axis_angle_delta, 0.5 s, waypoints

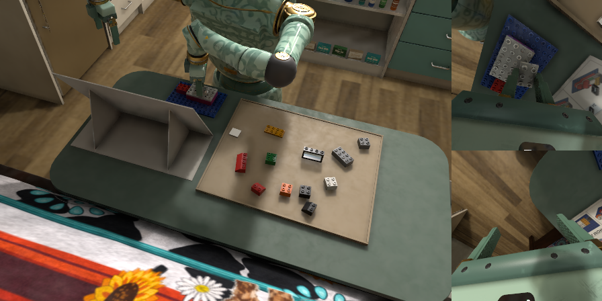R 455 -332 183, 0 0 -100, 35 94 0, 110. L 433 27 76, 0 2 -100, 89 45 1, 31. Base. Camera 1272 590 957, -56 -31 -77, -50 87 2

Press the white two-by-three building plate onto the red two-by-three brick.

right position: 0.0 0.0 0.0; rotation: 0.98 -0.16 0.08 0.1
left position: -2.1 -8.5 -1.7; rotation: -0.03 -0.01 -1.00 18.3; gripper: 2.0
